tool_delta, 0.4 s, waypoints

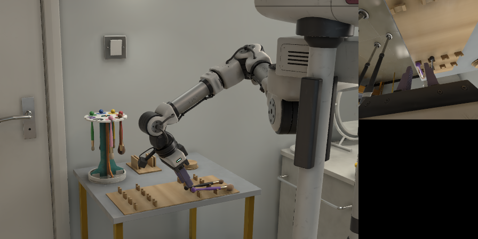R 25 511 1345, 45 86 24, -45 -1 89, 30. Camera 1377, 0 23 97, 100 -1 0

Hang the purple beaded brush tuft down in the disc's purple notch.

R500498532501500500500
